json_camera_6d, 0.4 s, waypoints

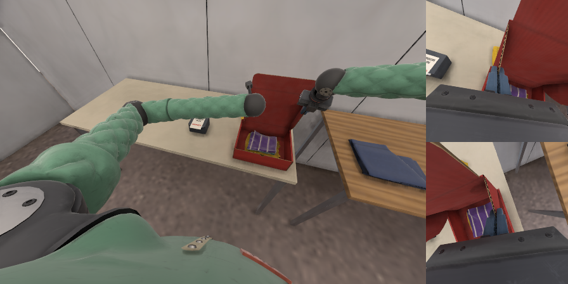R 437 -146 681, 17 27 95, 91 33 -26, 3. L 182 -188 732, 15 -24 96, 99 9 -13, 3. Base. Head 17 49. Camera 716, 0 -65 -76
{"right": {"position": [0.437, -0.146, 0.681], "rotation": [0.388, -0.902, 0.191, 0.906, 0.334, -0.260], "gripper": 0.003}, "left": {"position": [0.182, -0.188, 0.732], "rotation": [0.060, -0.966, -0.252, 0.987, 0.094, -0.126], "gripper": 0.003}, "base": [0.000, 0.000, 0.000], "head": [0.299, 0.849]}

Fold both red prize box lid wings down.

{"right": {"position": [0.427, -0.105, 0.678], "rotation": [0.354, -0.935, 0.015, 0.911, 0.341, -0.230], "gripper": 0.005}, "left": {"position": [0.173, -0.147, 0.731], "rotation": [0.018, -0.906, -0.422, 0.984, 0.091, -0.152], "gripper": 0.005}, "base": [0.000, 0.000, 0.000], "head": [0.297, 0.849]}
